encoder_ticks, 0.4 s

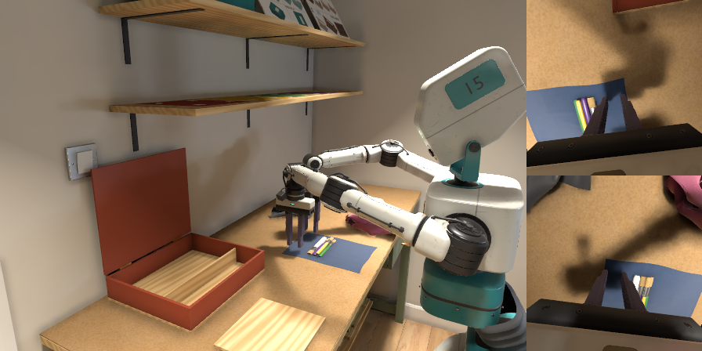R joints 108 22 -112 67 112 -84 -51, 573 -163 37, 0 0 -100, -100 -1 0, 32. L joints 103 -8 -109 40 115 -87 -44, 570 -21 33, -1 -1 -100, 100 1 -1, 30. Torso joints 212. Base. Camera 30 1109 596, 49 -83 -25, -86 -51 -1
3281,2301,772,2807,3318,1098,1471,32,3221,1959,806,2507,3355,1058,1547,30,212,0,0,2048

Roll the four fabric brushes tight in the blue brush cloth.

3271,2282,752,2796,3324,1126,1472,32,3203,1951,801,2479,3344,1064,1530,33,211,0,0,2048
